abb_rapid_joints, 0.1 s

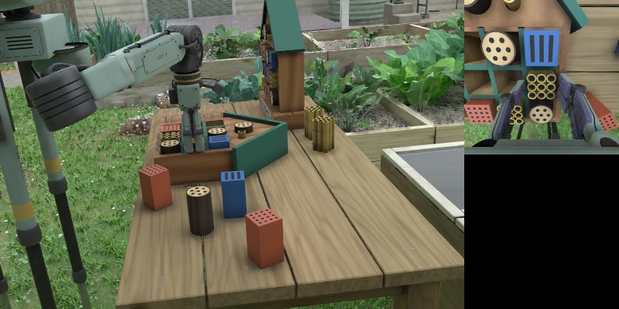R joints 83 99 -72 139 109 -95 -122, 519 -59 98, 0 0 -100, 0 -100 0, 60. Torso joints 619. Base. Camera 539 -1194 505, 6 93 -37, 99 -9 -7
MoveAbsJ [82.8,98.5,-72.1,139.1,109.3,-94.8,-121.6], vmax, fine, tool0;
g_MoveTo 59.8;
Set_torso [618.8];
Set_base [0.0,0.0,0.0];

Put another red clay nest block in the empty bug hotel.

g_MoveTo 59.7;
Set_base [-0.3,0.0,0.0];
